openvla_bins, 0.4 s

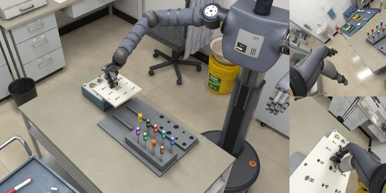R -170 -70 1699, 15 81 57, -69 -32 65, 9, tips 15 35 124, 24 59 125, 5 59 125, -10 42 56, -22 42 51. L 492 15 1151, 0 72 69, 75 -46 48, 96, tips 15 12 123, 21 -106 124, 4 -106 125, -13 -107 122, -28 -104 102. Base. Camera 2143, 0 -73 -69

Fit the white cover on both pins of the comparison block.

91 94 166 128 128 128 0 128 128 128 128 128 128 128 128 128 128 128 128 128 128 128 128 128 128 128 128 128 255 128 128 128 128 128 128 128 128 128 128 128 128 128 128 128 128 128 128
